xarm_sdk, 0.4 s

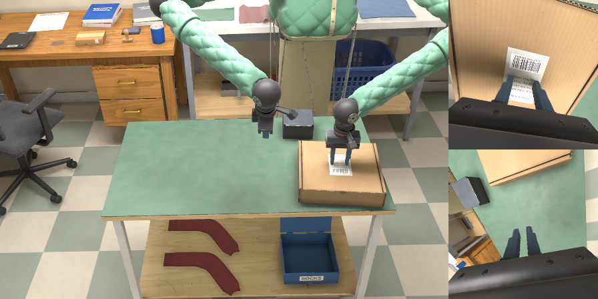R 786 -265 221, -34 3 -94, 94 -10 -34, 14. L 777 -3 81, 0 0 -100, -10 -100 0, 40. Base. Camera 2058 -355 1165, -78 -3 -62, -1 100 -4
right.set_servo_cartesian([786.1, -265.3, 221.3, -160.2, 0.4, 84.2])
right.set_gripper_position(109)
left.set_servo_cartesian([776.5, -3.4, 80.8, -179.9, -0.2, -5.7])
left.set_gripper_position(307)
base.move(0.0, 0.0, 0.0)

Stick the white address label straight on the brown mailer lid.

right.set_servo_cartesian([785.3, -264.9, 222.1, -160.2, 0.4, 84.2])
left.set_servo_cartesian([777.5, -3.0, 74.1, -179.9, 0.1, -5.6])
base.move(0.0, 0.1, 0.0)
